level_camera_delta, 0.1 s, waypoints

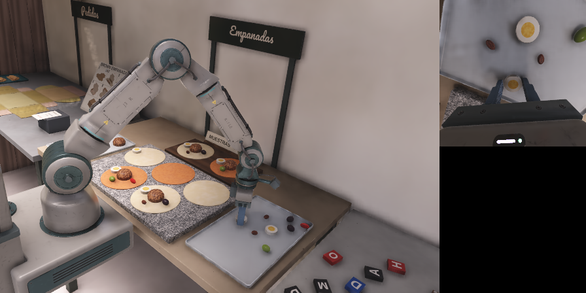R 127 652 889, 0 100 0, -15 0 -99, 42. Base. Camera 1489, 4 42 91, 100 -9 0

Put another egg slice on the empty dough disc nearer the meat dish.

R499500500500499500499 B500500500
